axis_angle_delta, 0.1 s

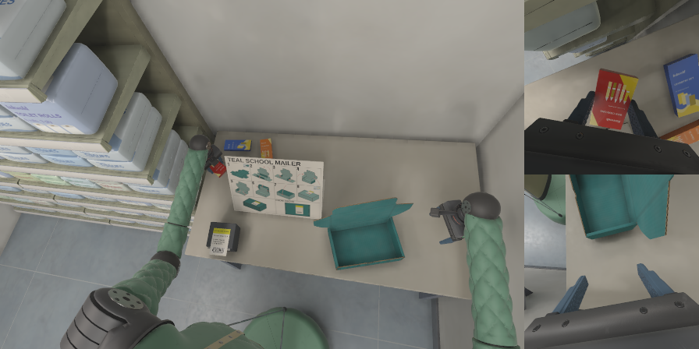R 758 -316 216, -11 19 -98, 80 61 3, 88. L 646 618 73, 0 0 -100, 97 -23 0, 57. Base. Camera 324 -118 1325, 27 36 -89, 50 -84 -19

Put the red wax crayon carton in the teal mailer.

right position: -0.1 0.0 0.0; rotation: 0.97 -0.21 -0.09 0.1
left position: -2.7 -0.3 5.4; rotation: 0.19 -0.54 -0.82 1.8; gripper: 4.7
base: 0.0 0.0 0.0
